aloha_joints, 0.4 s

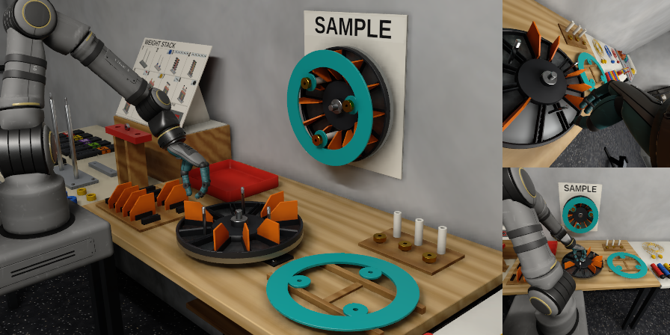R joints -60 19 -63 131 -34 38 94, 384 -101 945, -13 -5 -99, 34 -94 0, 16, tips 13 25 105, 18 54 106, 3 54 106. Torso joints 576. Base. Camera -351 -1185 1430, 61 73 -31, 76 -65 -4
[-1.046, 0.329, -1.093, 2.286, -0.600, 0.668, 1.644, 0.20, 0.013, 0.025, 0.105, 0.018, 0.054, 0.106, 0.003, 0.054, 0.106, 0.576, 0.000, 0.000, 0.000]

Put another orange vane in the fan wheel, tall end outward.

[-1.269, 0.401, -0.970, 2.177, -0.406, 0.888, 1.978, 0.20, 0.013, 0.025, 0.105, 0.018, 0.054, 0.106, 0.003, 0.055, 0.106, 0.576, 0.000, 0.000, 0.000]
